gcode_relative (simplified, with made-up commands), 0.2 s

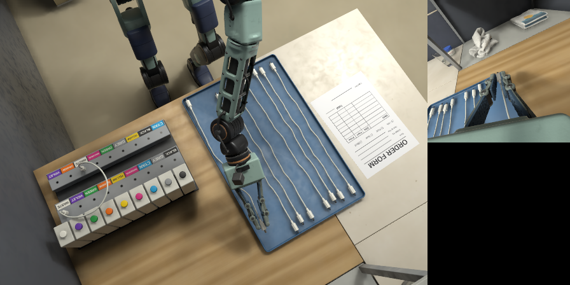R 822 -73 90, 87 -6 -49, -13 -99 -10, 12. Base. Camera 827 -225 1160, -23 12 -96, 45 89 0

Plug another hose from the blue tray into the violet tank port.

G91 G1 X-35.0 Y-8.5 Z23.9 A4.1 B2.1 C-6.7 S0.0
